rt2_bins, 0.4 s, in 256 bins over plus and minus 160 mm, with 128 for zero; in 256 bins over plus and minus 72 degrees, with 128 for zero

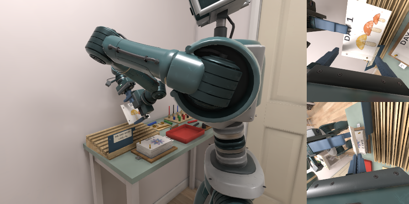R 426 -234 237, -52 25 -82, 74 -35 -57, 2. L 402 -157 210, 74 -35 -58, -52 25 -81, 110. Base. Camera 62 627 452, 27 -93 -23, -96 -28 -1

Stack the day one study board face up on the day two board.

0 128 128 128 128 128 128 255 139 124 118 128 127 127 28 128 128 128
